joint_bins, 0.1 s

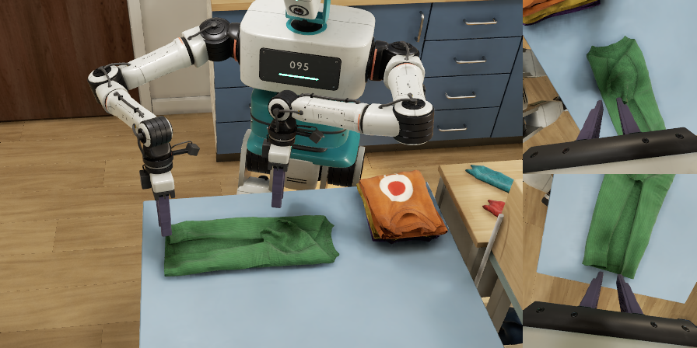R joints 71 53 -67 104 75 -91 109, 497 -252 901, 16 6 -98, 86 49 17, 32. L joints 99 12 -98 118 85 -84 21, 344 -4 910, 18 1 -98, 98 8 18, 32. Torso joints 345. Base. Camera 1519 205 2037, -74 -16 -66, -23 97 2

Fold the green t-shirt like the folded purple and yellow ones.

128 128 128 128 128 128 127 64 128 128 128 128 128 128 128 64 128 128 128 130
